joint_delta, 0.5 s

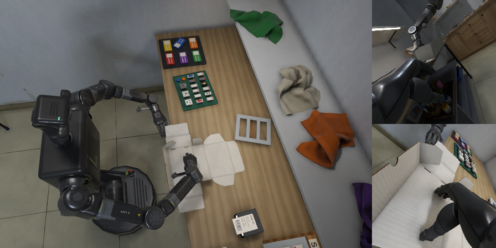R joints 57 19 -76 60 97 -53 -64, 497 -19 815, 1 3 -100, 1 100 3, 96, tips 15 -12 122, 21 106 124, 4 106 126, -13 107 122, -28 103 103. L joints 15 46 -39 64 138 -66 -118, 377 251 772, 16 -56 -81, -17 79 -58, 62, tips 15 -16 128, 21 -91 128, 4 -96 125, -12 -98 122, -28 -99 105. Torso joints 376. Base. Camera 363 -472 2234, 11 46 -88, 98 -17 3

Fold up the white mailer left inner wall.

R496493495486498498494493t499505501i500500500m500497502r500500500l499502499 L497511495638421586483498t500503497i500510498m500515500r500520500l500513504 B500500500
